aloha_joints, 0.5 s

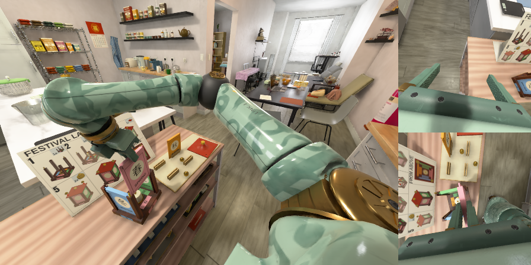R joints 114 23 -94 97 139 -132 3, 498 -129 288, 16 -30 -94, -89 -46 0, 11. L joints 29 80 -4 133 94 -94 -107, 466 372 293, 67 0 -74, 0 -100 1, 110. Torso joints 315. Base. Head -45 33. Camera 138 -63 571, 59 -59 -54, -71 -71 0
[0.502, 1.391, -0.064, 2.325, 1.637, -1.644, -1.873, 1.00, 1.986, 0.395, -1.639, 1.695, 2.428, -2.310, 0.053, 0.10, 0.315, 0.000, 0.000, 0.000, -0.783, 0.574]

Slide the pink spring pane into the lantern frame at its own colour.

[0.505, 1.391, -0.066, 2.326, 1.638, -1.645, -1.871, 1.00, 1.788, 0.408, -1.622, 1.736, 2.216, -2.260, 0.066, 0.07, 0.315, 0.000, 0.000, 0.000, -0.783, 0.574]
